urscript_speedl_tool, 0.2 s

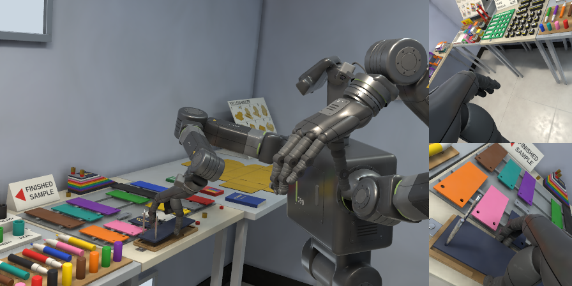R -84 522 1409, 0 100 1, -87 0 50, 53, tips 15 12 124, 24 80 125, 6 81 125, -10 42 56, -22 42 51. L 169 202 792, 0 100 0, 95 0 31, 96, tips 15 12 123, 21 -106 124, 4 -106 125, -13 -107 122, -28 -104 102. Base. Camera 556, 2 19 98, 100 -10 0

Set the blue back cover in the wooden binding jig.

speedl(in_tool([-0.005, 0.000, 0.025, 0.00, -0.01, 0.05]), a=5) # right
rq_move(153) # right
set_thumb([0.000, 0.000, 0.000]) # right
set_index([0.000, 0.000, 0.000]) # right
set_middle([0.000, 0.000, 0.000]) # right
set_ring([0.000, 0.000, 0.000]) # right
set_little([0.000, 0.000, 0.000]) # right
speedl(in_tool([0.000, 0.000, 0.000, 0.00, 0.00, 0.00]), a=5) # left
rq_move(0) # left
set_thumb([0.000, 0.000, 0.000]) # left
set_index([0.000, 0.000, 0.000]) # left
set_middle([0.000, 0.000, 0.000]) # left
set_ring([0.000, 0.000, 0.000]) # left
set_little([0.000, 0.000, 0.000]) # left
set_base([0.000, 0.000, 0.00])
